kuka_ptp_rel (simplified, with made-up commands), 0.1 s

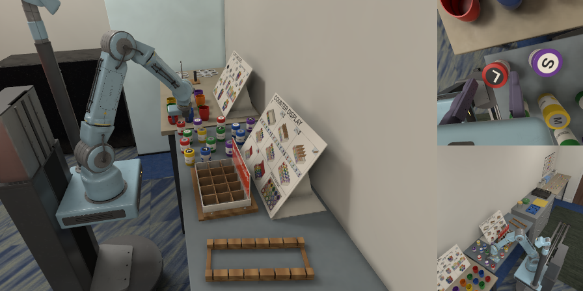R joints -38 22 -7 119 34 40 75, 420 303 85, 1 41 -91, 100 0 1, 53. Torso joints 410. Base. Camera 388 -971 694, 12 84 -52, 98 -17 -4

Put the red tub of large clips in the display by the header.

PTP_REL {A1 0.38, A2 0.61, A3 0.55, A4 0.51, A5 1.37, A6 -1.08, A7 -0.95}
